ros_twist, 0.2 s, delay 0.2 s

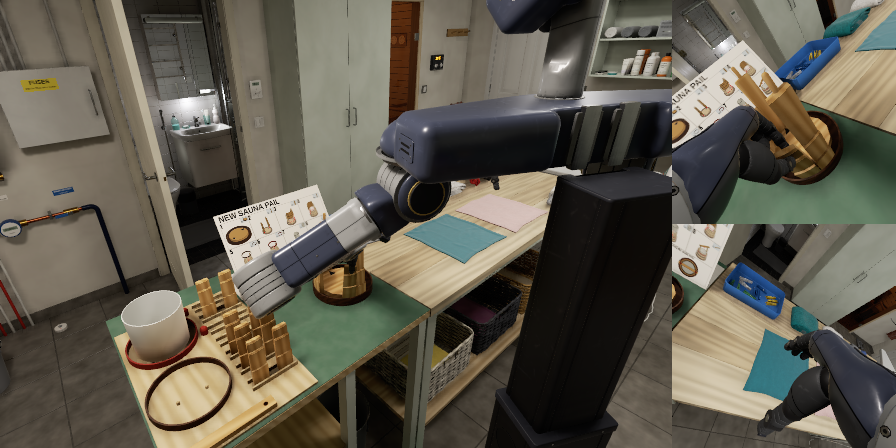R 500 -200 1232, 0 0 -100, 95 30 0, 96, tips 15 -12 123, 21 106 124, 4 106 125, -13 107 122, -28 104 102. L 426 243 1033, 21 -14 -97, -98 -3 -21, 0, tips 15 -37 124, 16 -60 125, 7 -45 63, -10 -43 56, -22 -42 51. Base. Camera -480 456 1645, 88 -17 -45, -21 -98 -4

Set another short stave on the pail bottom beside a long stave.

right_twist: {linear: {x: 0.002, y: 0.001, z: -0.001}, angular: {x: 0.00, y: 0.00, z: 0.00}}
right_gripper: {position: 0.096}
right_thumb: {thumb_x: 0.000, thumb_y: 0.000, thumb_z: 0.000}
right_index: {index_x: 0.000, index_y: 0.000, index_z: 0.000}
right_middle: {middle_x: 0.000, middle_y: 0.000, middle_z: 0.000}
right_ring: {ring_x: 0.000, ring_y: 0.000, ring_z: 0.000}
right_little: {little_x: 0.000, little_y: 0.000, little_z: 0.000}
left_twist: {linear: {x: 0.058, y: 0.004, z: -0.012}, angular: {x: -0.01, y: 0.36, z: 0.00}}
left_gripper: {position: 0.000}
left_thumb: {thumb_x: 0.000, thumb_y: 0.000, thumb_z: 0.000}
left_index: {index_x: 0.000, index_y: 0.000, index_z: 0.000}
left_middle: {middle_x: 0.000, middle_y: 0.000, middle_z: 0.000}
left_ring: {ring_x: 0.000, ring_y: 0.000, ring_z: 0.000}
left_little: {little_x: 0.000, little_y: 0.000, little_z: 0.000}
cmd_vel: {linear: {x: 0.000, y: 0.000}, angular: {z: 0.00}}
